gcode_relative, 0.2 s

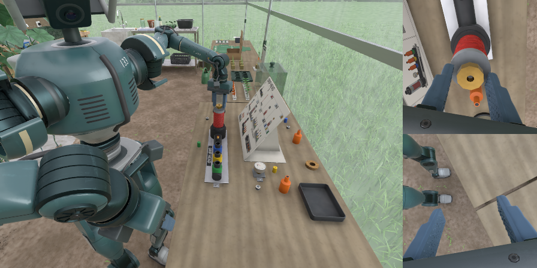R 381 -173 304, -6 43 -90, 99 16 1, 66. L 196 522 194, 1 1 -100, -100 -3 -1, 41. Base. Camera 579 -326 648, -41 72 -56, 87 49 -1

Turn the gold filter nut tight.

T2 G91 G1 X0.0 Y0.0 Z0.0 A0.0 B0.0 C23.1 S40.7
